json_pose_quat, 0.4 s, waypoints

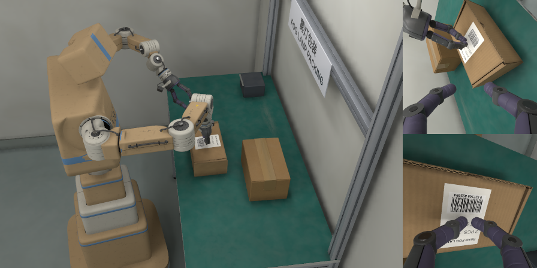R 478 -77 914, 11 33 -94, -3 95 33, 4, tips 0 -11 147, 0 10 147. L 445 85 993, 46 -66 -60, -44 42 -79, 40, tips 0 29 146, 0 -28 147. Base. Camera 62 -1480 2340, 20 69 -69, 96 -28 -1
{"right": {"position": [0.478, -0.077, 0.914], "rotation": [0.055, -0.004, 0.985, 0.165], "gripper": 0.004, "thumb": [0.000, -0.011, 0.147], "index": [0.000, 0.010, 0.147]}, "left": {"position": [0.445, 0.085, 0.993], "rotation": [0.107, -0.319, 0.835, -0.435], "gripper": 0.040, "thumb": [0.000, 0.029, 0.146], "index": [0.000, -0.028, 0.147]}, "base": [0.000, 0.000, 0.000]}

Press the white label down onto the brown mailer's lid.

{"right": {"position": [0.521, -0.083, 0.906], "rotation": [0.056, -0.003, 0.984, 0.167], "thumb": [0.000, -0.010, 0.147]}, "left": {"position": [0.445, 0.085, 0.992], "rotation": [0.108, -0.320, 0.833, -0.439]}}
